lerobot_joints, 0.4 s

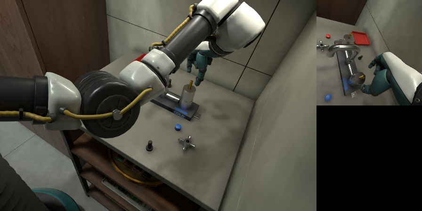R joints 57 36 59 54 -96 -50, 585 -463 159, 0 0 -100, 77 64 0, 34, tips 15 13 125, 15 81 126, 6 44 74, -10 40 66, -21 39 60. Torso joints 353. Base. Camera 73 -540 500, 68 23 -70, 43 -90 11
{"j1.pos": 57.2, "j2.pos": 36.1, "j3.pos": 59.5, "j4.pos": 53.6, "j5.pos": -96.2, "j6.pos": -49.7, "grip.pos": 36, "thumb_x.pos": 15.0, "thumb_y.pos": 12.8, "thumb_z.pos": 124.5, "index_x.pos": 15.1, "index_y.pos": 80.7, "index_z.pos": 125.9, "middle_x.pos": 6.3, "middle_y.pos": 43.5, "middle_z.pos": 74.1, "ring_x.pos": -9.7, "ring_y.pos": 39.9, "ring_z.pos": 65.7, "little_x.pos": -21.4, "little_y.pos": 38.8, "little_z.pos": 59.6, "t1.pos": 352.9, "forward.pos": 0.0, "left.pos": 0.0, "turn_left.pos": 0.0}

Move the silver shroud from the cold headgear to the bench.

{"j1.pos": 57.4, "j2.pos": 35.6, "j3.pos": 58.6, "j4.pos": 52.9, "j5.pos": -95.4, "j6.pos": -50.3, "grip.pos": 36, "thumb_x.pos": 15.1, "thumb_y.pos": 12.6, "thumb_z.pos": 124.5, "index_x.pos": 15.1, "index_y.pos": 80.9, "index_z.pos": 125.9, "middle_x.pos": 6.3, "middle_y.pos": 43.5, "middle_z.pos": 74.2, "ring_x.pos": -9.7, "ring_y.pos": 40.0, "ring_z.pos": 65.9, "little_x.pos": -20.7, "little_y.pos": 38.9, "little_z.pos": 59.1, "t1.pos": 352.9, "forward.pos": 0.1, "left.pos": 0.0, "turn_left.pos": 0.0}
